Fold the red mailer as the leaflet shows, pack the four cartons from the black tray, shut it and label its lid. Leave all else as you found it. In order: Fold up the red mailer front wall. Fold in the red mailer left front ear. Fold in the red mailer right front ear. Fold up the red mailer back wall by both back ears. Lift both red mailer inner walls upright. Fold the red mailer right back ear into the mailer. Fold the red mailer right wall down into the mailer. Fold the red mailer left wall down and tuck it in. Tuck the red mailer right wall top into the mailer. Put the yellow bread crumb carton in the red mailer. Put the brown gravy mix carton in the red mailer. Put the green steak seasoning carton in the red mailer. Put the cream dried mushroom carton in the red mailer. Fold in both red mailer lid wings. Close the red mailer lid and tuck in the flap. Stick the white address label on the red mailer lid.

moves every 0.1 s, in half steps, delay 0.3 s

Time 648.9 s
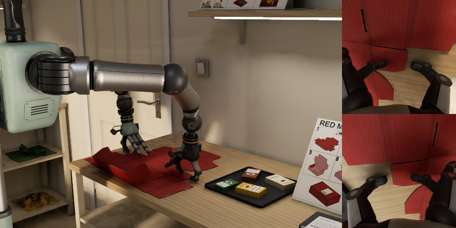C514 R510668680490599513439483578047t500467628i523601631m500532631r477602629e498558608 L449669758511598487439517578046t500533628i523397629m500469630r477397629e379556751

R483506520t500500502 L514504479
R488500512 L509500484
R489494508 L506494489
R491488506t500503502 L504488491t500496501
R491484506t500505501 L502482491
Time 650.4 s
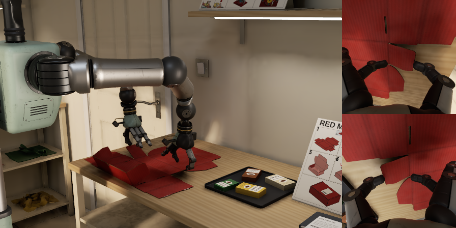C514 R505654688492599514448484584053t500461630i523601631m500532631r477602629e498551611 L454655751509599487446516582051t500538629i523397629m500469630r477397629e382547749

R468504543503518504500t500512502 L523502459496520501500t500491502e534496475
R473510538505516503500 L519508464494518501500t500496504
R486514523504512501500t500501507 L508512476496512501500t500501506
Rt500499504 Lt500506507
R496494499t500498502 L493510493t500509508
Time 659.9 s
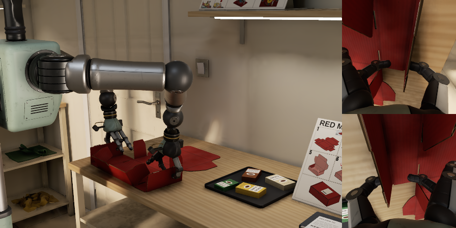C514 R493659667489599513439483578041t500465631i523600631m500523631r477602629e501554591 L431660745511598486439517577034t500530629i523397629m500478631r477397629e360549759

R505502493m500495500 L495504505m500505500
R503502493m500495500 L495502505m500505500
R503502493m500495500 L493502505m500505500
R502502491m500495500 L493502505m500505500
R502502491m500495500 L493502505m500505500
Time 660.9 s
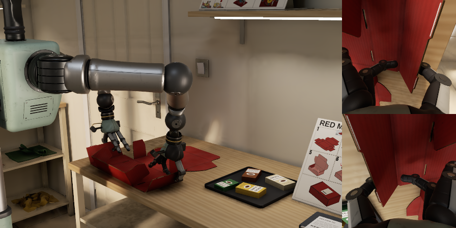C514 R495661664489599513439483578026t500465631i523600631m500509631r477602629e501554588 L429661748511598486439517577020t500530629i523397629m500492631r477397629e358550759

R483462518486504490500t500510497i500499501m500490492r500495504 L511462482507504505500t500483494i500506505m500514489r500507506
R482464522488504492500t500515495i500496504m500484488r500494505 L514464479505504505500t500486494i500506505m500513491r500506505
R480466524488504492500t500513495i500494505r500494505 L517466474505504505500t500487495i500506505m500511494r500506505e536476487
R479470527488504492500t500515493i500493505m500487495r500494505e487478568 L519470470505504503500i500506505m500511495r500506505e536478485
R475474529488504492500t500513494i500494505m500490498r500494505e480464577 L522474467507506503500t500487495i500507505m500513493r500506505
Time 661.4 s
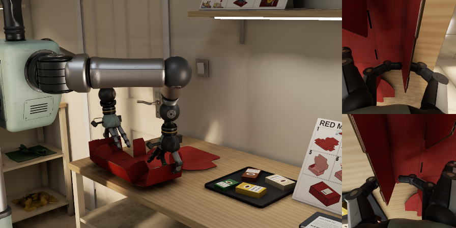C514 R492652667497600504441495581014t500469630i523599633m500501626r477599632e501549598 L431653745507599491441512580000t500520627i523402633m500502624r477402633e362544758

R472474532488504492500t500514494i500495504m500490498r500493505e476460578 L524476467505506503500t500485493i500507504m500515490
R472480532488504492500t500516493i500495503m500490495e468464586 L524480465505504503500i500504503r500503502
R472488534488504492500t500517492i500497502m500490493e463472584 L523488463505504503500i500505503m500516488
R470492536488504492500i500499500r500498501e459472581 L527494460505504503500i500505503
R470498536491504494500m500489491r500498501e456482578 L527498458503504504500i500501501
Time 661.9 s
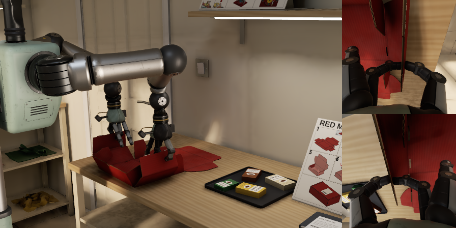C514 R486645674505600493444509583000t500475630i523591639m500493625r477591639e495540617 L437646738503600496444505583000t500519629i523412640m500502628r477411640e372539754

R472500534491504496500m500488490r500497501e460496567 L525502463502506502500i500501501m500518485
R481504520t500516492r500497502e477502537 L515504475
Rr500496502e494508511 L506506487498502500500t500485493i500498498m500520483
R498506500502500502500r500495502
Rr500498501 L501508494
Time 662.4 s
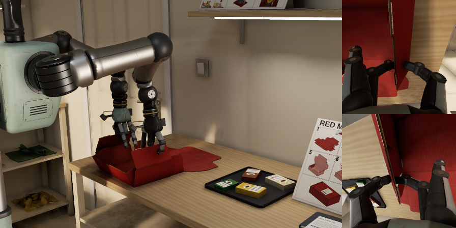C514 R480642683512598481448522583001t500475630i523584643m500494626r477586641e485535635 L444643729500600501446499584002t500519629i523415642m500499631r477413641e382538749

Rr500497501
R501508496t500510496i500503498m500492494 L498508498t500491497i500497498m500514490r500499499
R508508486505500505500t500502499i500501500m500498499r500499500 L489508508496500499500t500498500i500499499m500503499r500499500
R514506479509500506500t500499500m500500501r500502499 L485508515493500497500t500501500m500501500
R516506477509498506500m500501500 L483506518i500498499m500499500r500499499
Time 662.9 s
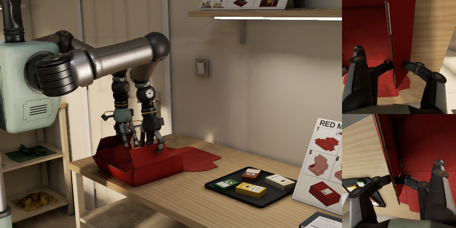C514 R480642683512597481448522582001t500475630i523583643m500494625r477580644e485535635 L444643729500600501446499584003t500520629i523417643m500499631r477413642e382538748

R517502474509498506500t500500499 L481502518495500497500t500501499
R515500475507498505500t500499499i500499501m500501499 L479500520495498497500t500501499m500499499r500501501
R515500475507498505500t500497499i500503498m500506500r500504498 L479500520t500503499i500494497m500495499r500499499
R514502477507500505500t500496500i500510493m500515503r500511494 L481502518498498498500t500506500i500489493m500488500r500491494
R512504479505500503500t500494500i500514490m500522504r500515491 L483504518498498498500t500509500i500491494m500483500r500493495
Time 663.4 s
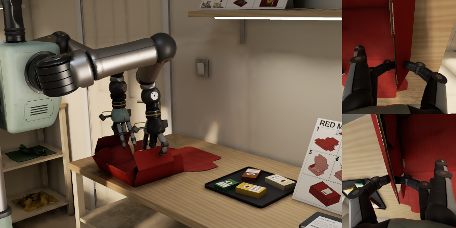C514 R484643678508599488446515583004t500473630i523584643m500495626r477582643e492535624 L440644733501600498446503584005t500521629i523417644m500498631r477413641e374539753

R512506479505498503500t500494500i500512491m500522504r500513491 L485506517498498498500t500509500i500488491m500483500r500487490
R512508479505498503500t500493504i500508494m500519502r500508493 L485506517498498498500t500509502i500493494m500485500r500492493
R512508479505498503500t500494505i500510491m500513501r500506495 L485506515498498498500t500510507m500487500r500493495
R512506479507498505500i500509492r500505496 L485508515498498498500t500511511i500496497m500488502r500495496
R513506481507498505500 L485508515498498498500t500512514i500495496m500488507r500496497
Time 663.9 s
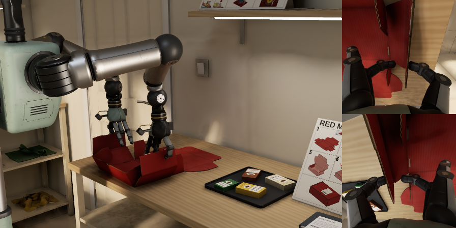C514 R488645672505600493444508583036t500466630i523593637m500520630r477598633e496536614 L435646739503600495444506583035t500531629i523406636m500479630r477403634e368540755

R511500484t500500501i500506495 L486496513498498498500t500511510m500488511
R504478491t500502499e500484490 L493468505t500511506i500496497m500490513
R499458496t500503497i500503497e497472494 L497446496t500511502i500496497m500489509
R498452498500500500500t500503496i500503497e497474494 L499444484502500500500t500511501i500496497m500489505
R501456506500500502500t500503496i500502498e494478503 L501454465504498501500t500511500i500496496m500489502
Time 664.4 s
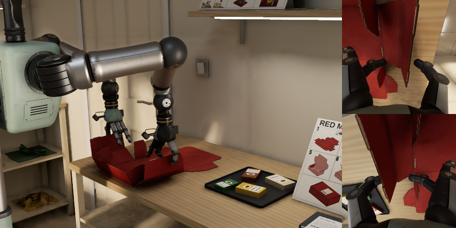C514 R491645668502600497443503582047t500462634i523600632m500528631r477603629e498535606 L432645743504600493443508582071t500548644i523403634m500459642r477397629e363540757

R507462517497498507500 L506468438507496505500t500511500m500489501
R519468533494498513500t500503499 L512482412507496507500t500511500m500489500e560484474
R528478552491496518500 L513498398509494506500t500512499m500489499e577488465
R533488563492496520500t500503500 L516512395509494506500t500510499m500489499
R529498568492496520500t500503500 L519530400505496505500m500488500
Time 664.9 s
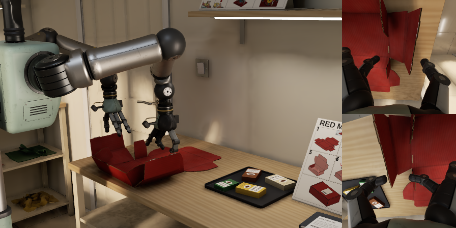C514 R492634671498600496442502581043t500466629i523603629m500528631r477603629e496530608 L433634733503600496441505581102t500564645i523398630m500444647r477397629e368533754

R524510563493496518500 L524546412m500490500
R519524557496498511500 L526558424500500500500
R515536546497500505500 L523566441
R509546537 L513574463
R505542527 L502570481t500497502e521546484
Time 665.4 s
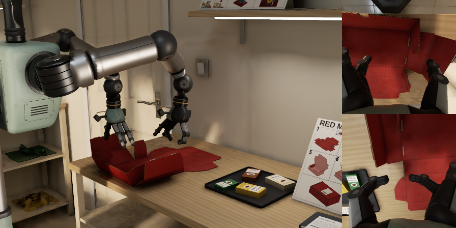C514 R500635689479597488439497579040t500470629i523603629m500528631r477603629e486536633 L441644705498600502438498578126t500575644i523397629m500426646r477397629e390539743

R502522512 L499540494
L495522495t500488506
R498496498502498500500 Lt500482509
L494510499493498495500t500479510
Lt500476511
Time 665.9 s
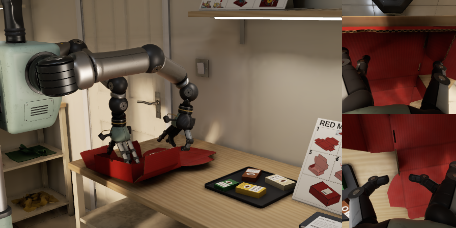C514 R502643696479597487439497580039t500470629i523603629m500528631r477603629e479545644 L443656700496600505439494579126t500589638i523397629m500426646r477397629e397547737

Lt500474511
L495510497t500472512
R495500497 Lt500471512
R495500495 Lt500470511
Lt500470510
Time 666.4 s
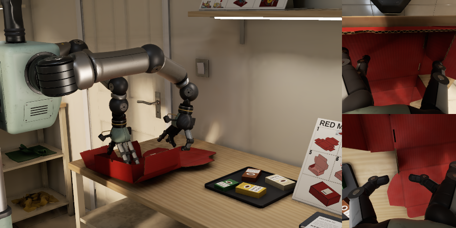C514 R502643696479597488439496579039t500470629i523603629m500528631r477603629e480545644 L443655701496600506439492579126t500585640i523397629m500426646r477397629e398546737

Lt500470509
R498498498 Lt500470509
Lt500504499
Lt500517495
Lt500519494
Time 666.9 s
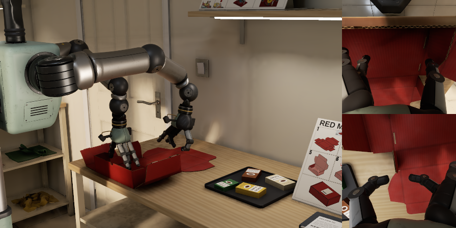C514 R502644695479597488439496579039t500470629i523603629m500528631r477603629e480545643 L443657700496600504439494579116t500560650i523397629m500426646r477397629e397548738

hold
hold
R495516493t500503500m500497500 L492516481500496500500
R490532490500496500500t500505500m500495500 L487534466500492500500
R489540486500494500500 L489538465500492500500
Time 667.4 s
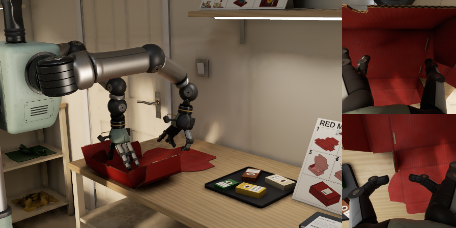C514 R502643696479597488439496579039t500470629i523603629m500528631r477603629e480545643 L443657700498600502438497579126t500574645i523397629m500426646r477397629e395548739

R491538485500494500500t500504500m500495500 L493532475500494500500
R489538486500496500500t500503500m500495500 L493528487
R489536488500496498500t500503500 L495524497
R493520493t500503499 L496522499
R497506496500498500500t500501499m500499500
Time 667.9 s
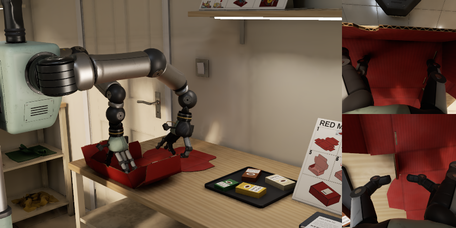C514 R500654693479597487435497576028t500475629i523603629m500521630r477603629e481551642 L441665693499600501434498575126t500575645i523397629m500425646r477397629e398555737

Rt500502498i500498501m500495498r500499501
R502500498t500501500i500500501m500500501r500500499 Lm500503502
Rm500499500
Ri500501499m500499501r500501499 Lm500503502
Rt500504500m500495500 Lt500499501
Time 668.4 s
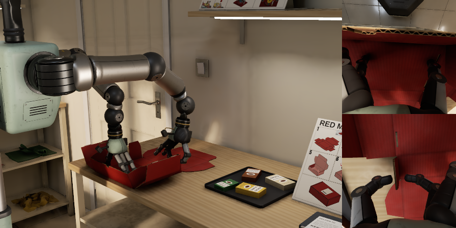C514 R500656692480597486434497575021t500478628i523601630m500517630r477602630e481552642 L441666693500600500434500575126t500576644i523397629m500425646r477397629e397556738

Rt500505500 Lm500503502
Rt500505500i500501500m500495500 Lt500498501
Rt500504500m500495500 Lm500503501
Rt500504500m500495500
Rt500504500m500495500
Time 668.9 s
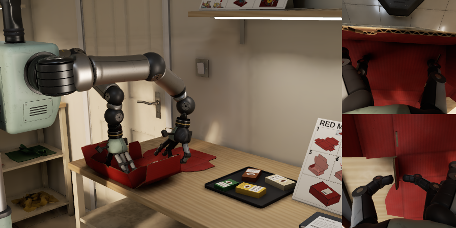C514 R500656692480597486434497575013t500482629i523603629m500513631r477601631e481552642 L441666693501600500434501575126t500577645i523397629m500425647r477397629e397556738

Rt500504500m500495500 Lm500504501
Rt500504500m500495500 Lm500504502
Rt500505500 Lt500497501
Rt500500499m500499499
Rt500506495i500498502m500489492r500500499 Lt500497502
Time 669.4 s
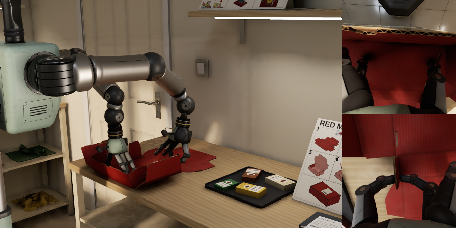C514 R500656692480597486434497575001t500487630i523603629m500506631r477601631e481552642 L441666693500600500434501575126t500577644i523397629m500425646r477397629e397556738

Rt500513490i500495504m500479483r500497502 Lm500505502
Rt500518486i500494505m500474476r500494505
Ri500494505m500475478r500494504 Lt500496501
Rt500518487i500494505m500473477r500496503 Lt500496501
R497496493502500498500i500494505r500497502
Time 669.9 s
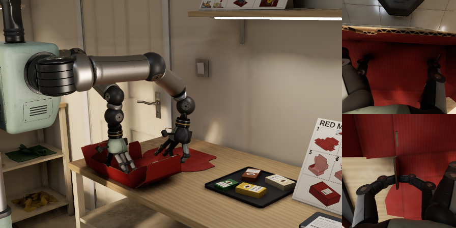C514 R499656692480597486434497575000t500489628i523598633m500504630r477595635e481552642 L441666693500600500434500575126t500577645i523397629m500425646r477397629e397556738

R487488484505500493500i500493505 Lm500506503
R479482476512500488500t500517487r500499500
R477484474519500480500
R475486474522500475500i500497502m500473476 Lm500507503
R471490477523500473500 Lm500508503
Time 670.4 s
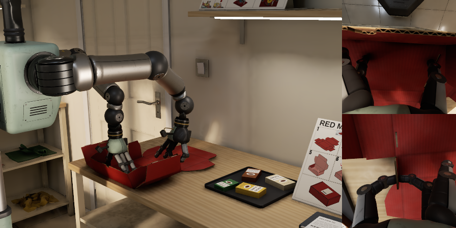C514 R498655691485598491434497575000t500489628i523590639m500504630r477587641e488548633 L441666693500600500434500575126t500576645i523397629m500424646r477397629e397556738

R470494479523500473500 L496518503505496503500
R467498478524498475500 Lt500496502m500509503
R467504476524498475500
R466510474524498475500
R464514474519498480500e508512476 Lm500509504
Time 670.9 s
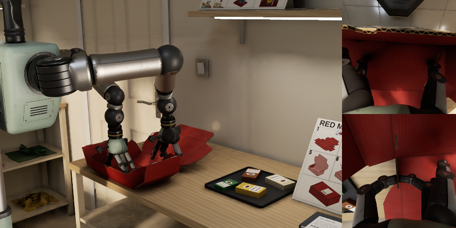C514 R494652686508599511434497575000t500489629i523587641m500504631r477584643e497544613 L441666693500600500435501576126t500576645i523397629m500424646r477397629e397556738

R464520470508498490500e504512491 Lm500510504
R464526472e502514500
R466532474t500516489m500472474
R469534477 Lm500511504
R474534481
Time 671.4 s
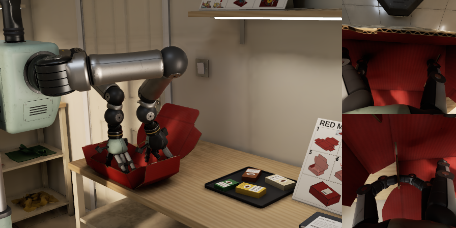C514 R487653681526593527434497575000t500490628i523587641m500505631r477583643e499545607 L441666693500600500435500576126t500576645i523397629m500424646r477397629e397556737

R481528487 L497512505
R489518496 L497500505t500495502m500512504
L495478505
L491446504e504460501
L490420502t500501499m500501500
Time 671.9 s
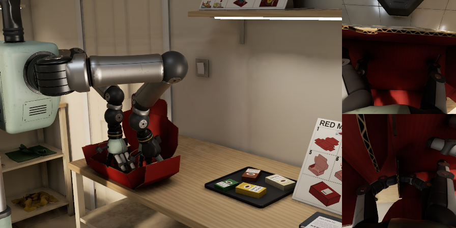C514 R482659676525593527434496575000t500490627i523587641m500505631r477583643e499549606 L441666693500600500435500576126t500576645i523397629m500425646r477397629e397555737

R496506499 L489408504t500503499m500493498
Rt500516491m500472473 L489424504502500502500m500491497
L494460501
hold
L498500500
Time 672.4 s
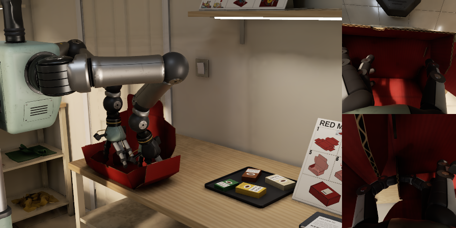C514 R482659676525593527433496574000t500490627i523587641m500505631r477583643e499549606 L439647694499600502434498575126t500575645i523397629m500430648r477397629e395543740

Rm500472472
Lt500500498i500508507m500502499r500504504
Lt500496501i500517512m500505501r500512509
Lt500474508i500517512m500506501r500514511
Lt500469508i500518511m500507501r500516511
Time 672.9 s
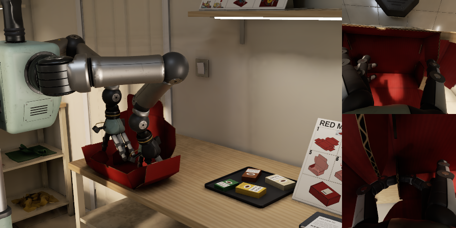C514 R482659676525593527433496574000t500490627i523587641m500505631r477583643e499549606 L439645694498600502434497575126t500575645i523399630m500427647r477398630e395542740

Lt500468506i500519509m500506500r500519510
Lt500468502i500519508m500506500r500519510
Rm500471471 Lt500472500i500520507m500506500r500520508
Lt500478498i500520505m500507500r500520507
Lt500484497i500520504m500507499r500520506
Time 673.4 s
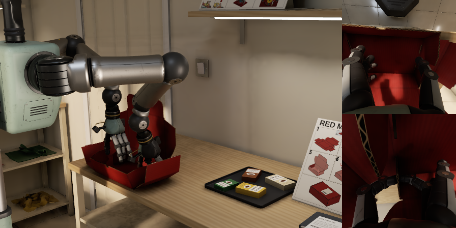C514 R482659676525593527433496574000t500490627i523587641m500505631r477583643e499549606 L439645694498600502434497575081t500537653i523430648m500438648r477425647e395542740

Lt500489497i500521503m500507499r500521504
Lt500491496i500521501m500506499r500521503
Rt500515492m500471470 Lt500490495i500521500r500521501
Lt500489493i500520499r500521500
Lt500490493i500520497r500521499
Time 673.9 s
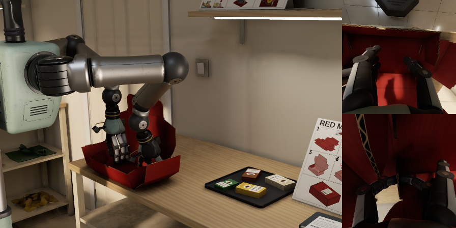C514 R482659676525593527433496574000t500490627i523587641m500505631r477583643e499549606 L439645694498600502434497575052t500517650i523457653m500448647r477453655e395542740

Lt500493495i500520496r500520497
Li500519495r500520496
L498500502i500519493r500520495
Li500518492r500519493
Li500517491r500516493
